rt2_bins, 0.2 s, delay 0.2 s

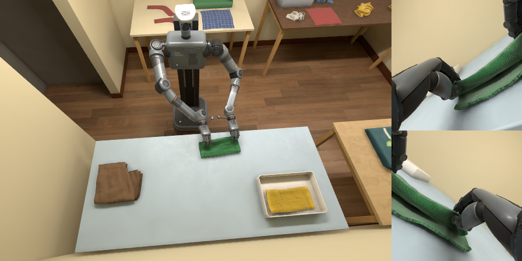R 690 151 51, 64 12 -76, 75 13 65, 1, tips 18 42 121, 25 60 124, 6 59 124, -13 54 121. L 654 340 48, 63 12 -76, -75 -13 -64, 1, tips 17 -43 121, 25 -61 125, 6 -60 125, -13 -54 121. Base. Camera 1262 52 1329, -47 1 -88, 2 100 0

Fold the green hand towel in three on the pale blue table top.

0 128 128 127 128 126 128 254 128 128 128 128 128 128 128 128 128 128 128 128 127 128 126 129 126 128 255 128 128 128 128 128 128 128 128 128 128 128 128 128 128 128
